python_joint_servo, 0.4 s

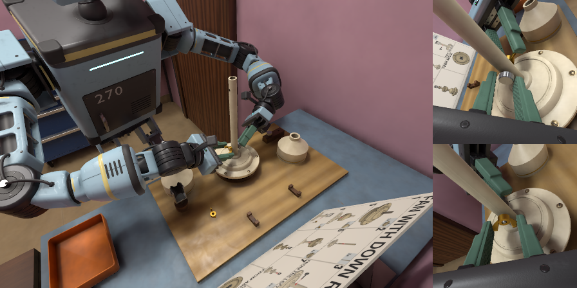R joints 91 22 -83 93 -81 31 -13, 492 111 108, 4 88 -47, 91 -22 -35, 32. L joints 70 57 -59 98 -46 48 -129, 505 167 108, 13 -93 -34, -67 17 -73, 24. Torso joints 420. Base. Camera 854 -230 575, -58 48 -66, 69 72 -7
right.servo_j([1.591, 0.392, -1.456, 1.627, -1.411, 0.545, -0.229])
right.gripper.move(0.032)
left.servo_j([1.219, 0.990, -1.025, 1.707, -0.805, 0.831, -2.254])
left.gripper.move(0.024)
torso.move(0.420)
base.move(0.000, 0.000, 0.000)

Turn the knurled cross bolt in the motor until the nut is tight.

right.servo_j([1.649, 0.413, -1.564, 1.761, -2.000, 0.445, 0.078])
right.gripper.move(0.000)
left.servo_j([1.484, 0.897, -1.239, 1.529, -0.813, 1.130, -1.646])
left.gripper.move(0.033)
